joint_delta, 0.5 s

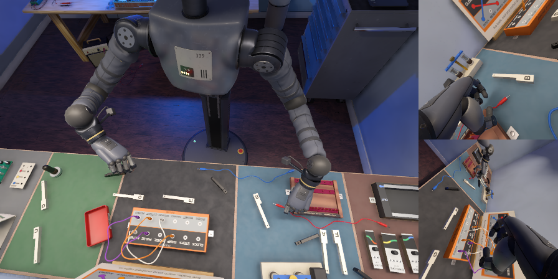R joints 24 42 -16 125 68 -76 -49, 484 -169 282, 48 3 -88, 10 99 8, 15, tips 17 26 107, 17 68 108, 6 44 74, -10 40 66, -22 38 59. L joints -17 27 27 107 50 -68 -30, 395 437 65, 0 -1 -100, -97 23 0, 11, tips 18 -29 106, 17 -66 107, 6 -43 74, -10 -40 66, -22 -39 60. Torso joints 843. Base. Camera 621 221 944, -43 -17 -88, -26 96 -6

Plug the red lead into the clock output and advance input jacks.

R500500500500500500500501t500500500i499500501m500499500r500500500l500500500 L500494494479498520484501t500500500i500500500m500500500r500500500l500500500 B500500500
